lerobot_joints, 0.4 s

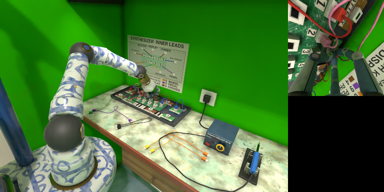R joints -57 56 -55 91 78 28 -40, 690 209 923, 61 8 -79, 78 11 61, 5, tips 0 -6 143, 13 3 146, -13 2 145. Torso joints 524. Base. Camera -34 -445 1427, 61 63 -47, 73 -68 3
{"j1.pos": -56.7, "j2.pos": 55.7, "j3.pos": -55.3, "j4.pos": 90.8, "j5.pos": 77.5, "j6.pos": 28.1, "j7.pos": -40.4, "grip.pos": 4, "thumb_x.pos": 0.0, "thumb_y.pos": -5.8, "thumb_z.pos": 142.7, "index_x.pos": 12.9, "index_y.pos": 3.1, "index_z.pos": 145.7, "middle_x.pos": -12.8, "middle_y.pos": 1.9, "middle_z.pos": 145.3, "t1.pos": 523.6, "forward.pos": 0.0, "left.pos": 0.0, "turn_left.pos": 0.0}

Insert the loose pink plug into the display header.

{"j1.pos": -56.5, "j2.pos": 55.8, "j3.pos": -55.2, "j4.pos": 90.6, "j5.pos": 77.4, "j6.pos": 28.3, "j7.pos": -40.3, "grip.pos": 19, "thumb_x.pos": 0.0, "thumb_y.pos": -20.5, "thumb_z.pos": 146.9, "index_x.pos": 18.3, "index_y.pos": 11.1, "index_z.pos": 147.1, "middle_x.pos": -17.6, "middle_y.pos": 11.1, "middle_z.pos": 147.3, "t1.pos": 523.7, "forward.pos": 0.0, "left.pos": 0.0, "turn_left.pos": 0.0}
